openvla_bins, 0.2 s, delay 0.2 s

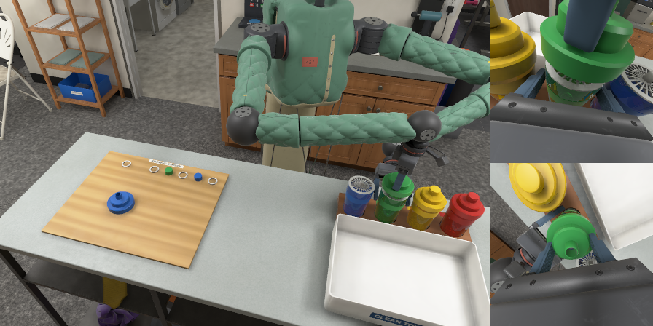R 492 52 1099, -1 74 67, -55 56 -62, 65. L 493 122 1164, -24 87 -44, -97 -18 18, 92. Base. Camera 987, 1 -74 -67

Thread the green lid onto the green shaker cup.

128 134 133 128 128 128 128 128 128 128 128 128 128 212 128 128 128
